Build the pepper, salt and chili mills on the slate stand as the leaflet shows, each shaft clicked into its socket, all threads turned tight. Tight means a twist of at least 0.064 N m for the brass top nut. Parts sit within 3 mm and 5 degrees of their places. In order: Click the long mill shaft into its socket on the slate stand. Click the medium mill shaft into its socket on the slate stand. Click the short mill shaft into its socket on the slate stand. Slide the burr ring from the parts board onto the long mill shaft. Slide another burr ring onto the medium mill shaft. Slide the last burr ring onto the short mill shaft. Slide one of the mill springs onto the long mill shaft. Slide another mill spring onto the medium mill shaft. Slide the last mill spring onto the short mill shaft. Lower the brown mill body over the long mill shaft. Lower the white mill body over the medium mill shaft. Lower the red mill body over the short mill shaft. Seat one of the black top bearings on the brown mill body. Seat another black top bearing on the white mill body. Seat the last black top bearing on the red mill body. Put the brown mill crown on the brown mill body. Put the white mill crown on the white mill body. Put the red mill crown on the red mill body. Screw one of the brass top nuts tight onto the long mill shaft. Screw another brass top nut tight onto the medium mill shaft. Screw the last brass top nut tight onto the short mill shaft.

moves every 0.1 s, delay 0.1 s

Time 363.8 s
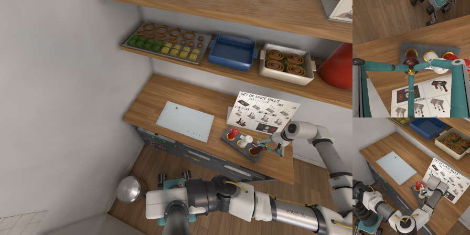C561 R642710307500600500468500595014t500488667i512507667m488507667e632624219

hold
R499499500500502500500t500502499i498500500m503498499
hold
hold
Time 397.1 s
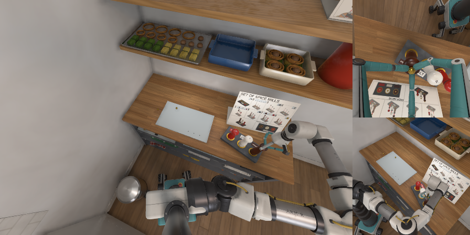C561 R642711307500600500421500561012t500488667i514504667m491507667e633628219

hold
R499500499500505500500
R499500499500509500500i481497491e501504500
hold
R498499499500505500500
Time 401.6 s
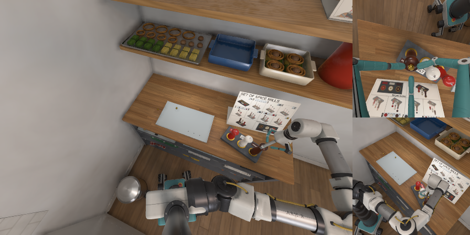C561 R642705307500600500423500564033t500477667i520511667m480511667e633627218

R499499500500458500500t500504498i496498498m504497498
R499499500500441500500t500502500i499499500m501499500e503510500
R499499499500437500500t500503499i497498499m503498499
R498499499500436500500t500499501i500500501m499500501e504514501
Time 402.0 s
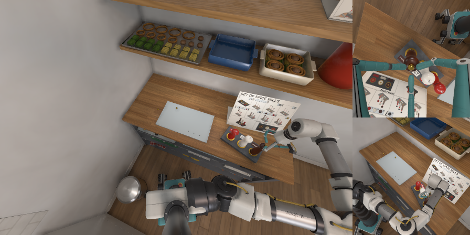C561 R642705307500600500405500532027t500480666i518510666m483510666e633628218

R498499499500436500500
R498499500500435500500i501501501m499501501
R499499500500435500500
R499499500500435500500e503510502
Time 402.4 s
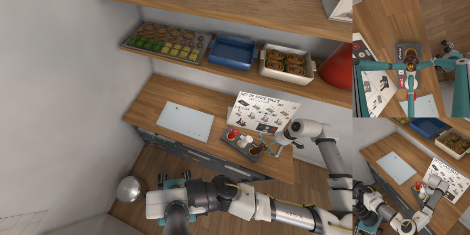C561 R642705307500600500405500467028t500480667i517510667m482510667e634632218

R499499499500436500500
R499499499500436500500
R499499499500439500500
R498498500500456500500e502508501
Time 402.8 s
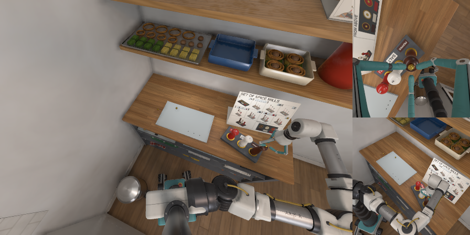C561 R642705307500600500462500407028t500479667i518510667m482510667e635635218

hold
hold
hold
R499499499
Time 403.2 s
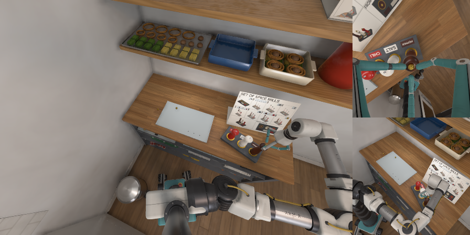C561 R642705307500600500500500400028t500479667i518510667m482510667e635636218

hold
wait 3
R498490500501497500500t500499500i501501500m499500500
R495482502501494500500
R486479508500486500500
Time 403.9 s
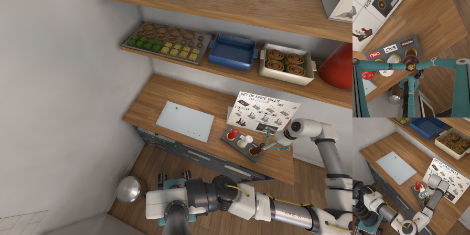C561 R642705307500600500500500400028t500479667i518510667m482510667e635636218

R475484515500479499500
R461494526500472499500
R450502534500469500500
R443508538500467500500
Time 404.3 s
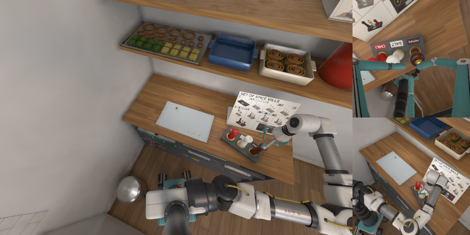C561 R636700312500600500521500402030t500478667i519511667m482510667e636637223

R441512539500467500500
R441515539500468500500
R441516538500468500500
R442517538500468500500
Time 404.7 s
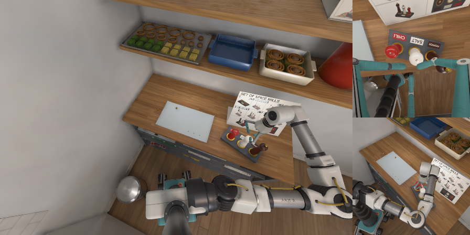C561 R617703325500600500557500418030t500478667i519511667m482510667e640643240

R442518537500467500500
R442518537500465501500
R442519537500463501500
R442519537500460500500e482528560
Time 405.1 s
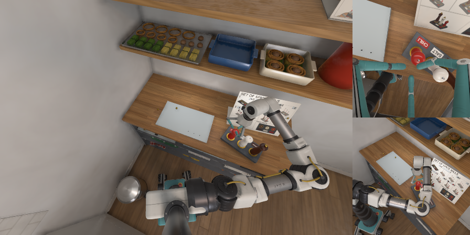C561 R597710338500600500584499445030t500478667i519511667m482510667e639654262

R442520537501458500500
R442519537501457500500
R443520537501456500500
R443520537500455500500
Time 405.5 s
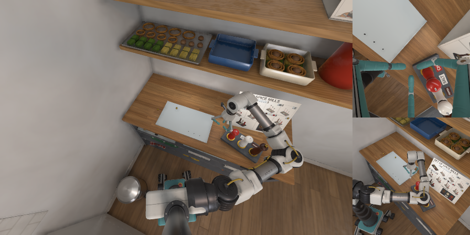C562 R578717351500600500600500491030t500478667i519511667m482510667e631664283

R443520537500454500500
R442519537501455500500
R443518538501456501500
R443518538501458500500
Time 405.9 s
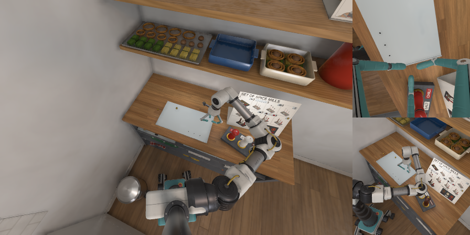C562 R560724364500600499590500543030t500478667i519511667m482510667e619671302

R443517538501459500500
R443516539501462500500
R443516539501463500500
R443516539501466500500
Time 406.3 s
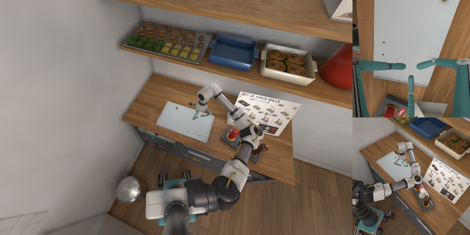C562 R541730377500600499560500580030t500478667i519511667m482510667e603674317

R443516539501467500500
R443516539501470501500
R444515539501472501500
R445516538501474500500
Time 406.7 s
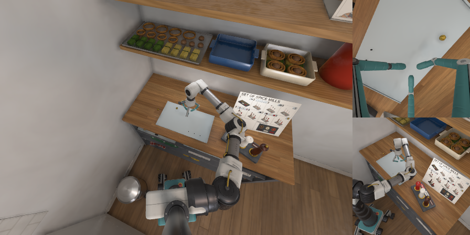C562 R524736389500600499529501596030t500478667i519511667m482510667e583675328

R448514535501477500500
R456512529501482500500
R468509521502488500500
R481504512
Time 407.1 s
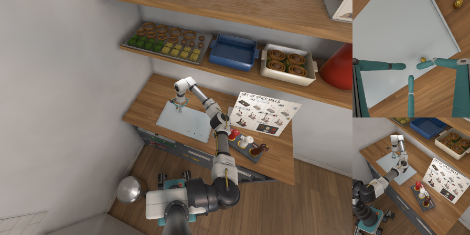C562 R505742404500600499497501600030t500478667i519511667m482510667e562673335

hold
R498499500501499500500
hold
hold
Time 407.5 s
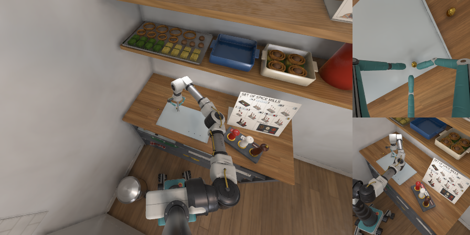C562 R501743407500600500492500600030t500478667i519511667m482510667e556672336

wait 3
R499499498
hold
hold
B501499505
B503498518
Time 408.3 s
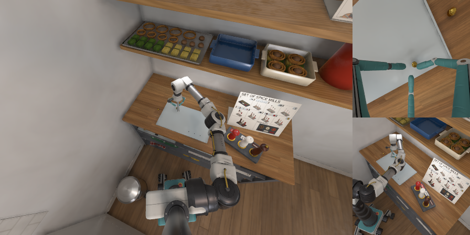C562 R501743407500600500491500600030t500478667i519511667m482510667e556672336

B506496536
B508494552
B510493561
B510493563
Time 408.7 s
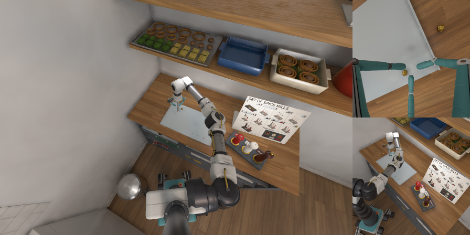C562 R501743407500600500491500600030t500478667i519511667m482510667e556672336

B509493558
B507495545
B505497527
hold
